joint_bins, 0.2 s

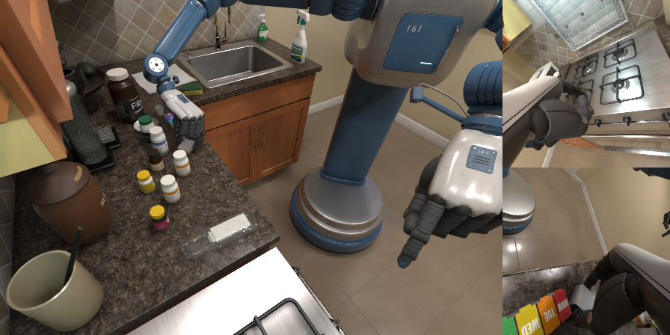R joints 65 97 -93 83 145 -60 -128, 498 -750 22, 33 -4 -94, 14 99 1, 22, tips 21 35 177, 22 96 178, 9 62 102, -14 57 91, -30 56 82. L joints 70 11 -60 88 35 -85 45, 846 -96 222, 9 0 -100, -96 26 -8, 0, tips 47 -111 134, 41 -156 172, 8 -57 91, -14 -53 83, -31 -53 77. Torso joints 462. Camera 1181 -356 642, -69 -15 -70, -23 97 2

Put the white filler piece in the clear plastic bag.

128 128 128 128 128 128 128 14 128 130 127 128 126 127 128 128 126 128 128 126 128 129 126 126 127 127 124 130 143 114 0 128 128 128 128 128 128 128 128 128 128 128 128 128 128 128 128
